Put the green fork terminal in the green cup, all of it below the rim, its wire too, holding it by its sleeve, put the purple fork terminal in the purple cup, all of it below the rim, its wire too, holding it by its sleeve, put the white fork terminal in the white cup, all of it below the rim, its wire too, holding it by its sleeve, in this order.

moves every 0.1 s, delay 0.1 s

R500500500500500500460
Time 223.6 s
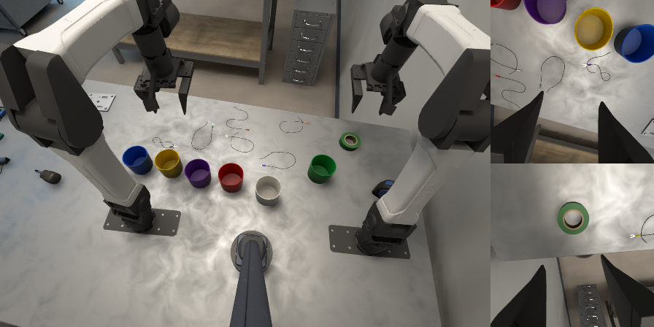C561 R587628364499600499400499510075 L450617355500600500400501510075

R493501501501494500460 L491502501501498500500
R481502502502484501460 L477504502502495500500
R464503504504469501481 L457508502502490500500
R447503506505456500500 L439511503501485500500
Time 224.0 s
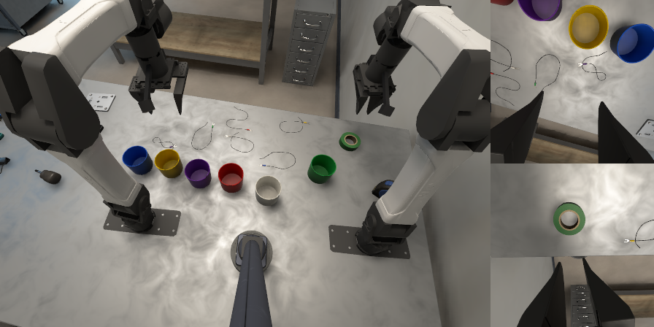C561 R580629365499600501400499491020 L442619355500600501400500503075

R436504507505447500500 L436512502499485500500
R432505506505444499500 L445511502499487500500
R430506506505443498500 L463508501499492500500
R432506507505444497500 L482504501
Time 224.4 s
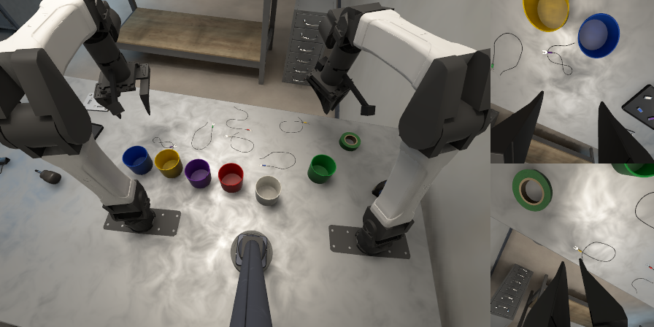C561 R559630367497600506424501435020 L424622356500600501401500486075

R432506508505443496500
R433506508506443496500
R433507507506444495500
R432507507507444494500
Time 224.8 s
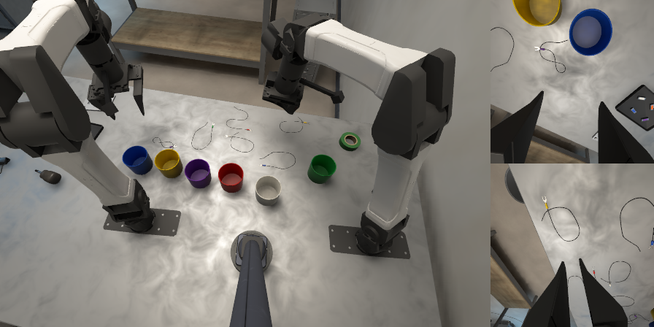C561 R534632370495599510487509401020 L421623356500600500401500485075

R431507507507443493500
R432508506507443493500
R432509507507444493500
R432510508507444492500
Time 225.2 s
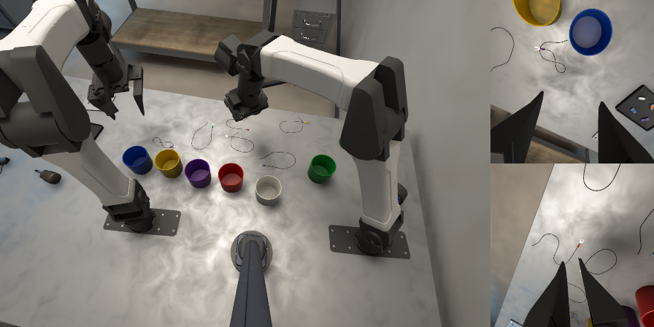C561 R506636372494599515564515425020 L421623356500600500401500485075

R432513508507449492500
R435519507507458493500
R445523506506471495500
R459525504504483497500
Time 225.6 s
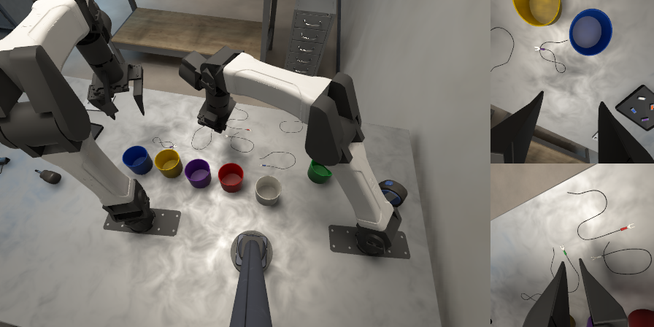C561 R484641375492598519594513468020 L421623356500600500401500485075

R474519503503492499500
hold
hold
hold
